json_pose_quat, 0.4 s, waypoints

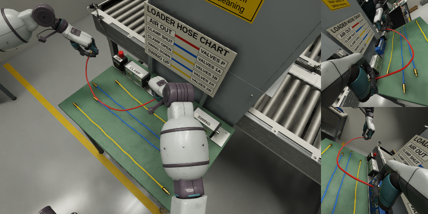R 833 -43 1034, 13 5 -99, 41 91 10, 0, tips 24 46 133, 28 62 135, 9 56 78. L 796 380 1029, 14 -3 -99, -57 82 -11, 0, tips 24 -50 133, 28 -65 135, 8 -55 79. Base. Camera 461 -324 1746, 42 29 -86, 65 -76 6
{"right": {"position": [0.833, -0.043, 1.034], "rotation": [0.056, 0.213, 0.975, 0.040], "gripper": 0.000, "thumb": [0.024, 0.046, 0.133], "index": [0.028, 0.062, 0.135], "middle": [0.009, 0.056, 0.078]}, "left": {"position": [0.796, 0.380, 1.029], "rotation": [0.062, -0.301, 0.951, -0.037], "gripper": 0.000, "thumb": [0.024, -0.050, 0.133], "index": [0.028, -0.065, 0.135], "middle": [0.008, -0.055, 0.079]}, "base": [0.000, 0.000, 0.000]}

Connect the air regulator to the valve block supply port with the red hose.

{"right": {"position": [0.837, 0.010, 1.020], "rotation": [0.060, 0.082, 0.994, 0.049], "thumb": [0.027, 0.066, 0.122], "index": [0.032, 0.044, 0.122]}, "left": {"position": [0.819, 0.353, 1.016], "rotation": [0.079, -0.156, 0.984, -0.044], "thumb": [0.028, -0.068, 0.122], "index": [0.032, -0.048, 0.124]}}
